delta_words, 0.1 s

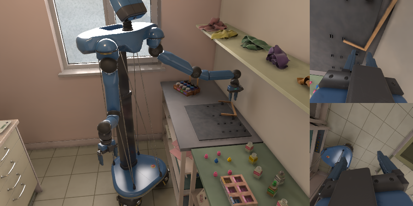R -301 975 1021, 0 100 -7, -70 -5 -71, 94. L 634 928 1655, 2 100 0, 99 -2 14, 34. Base. Camera 1947, -1 50 87, 100 2 0

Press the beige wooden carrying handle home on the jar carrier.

R right 0 L left 4 down 8 near 3 cw 9 tipright 1 close 4 B500500500
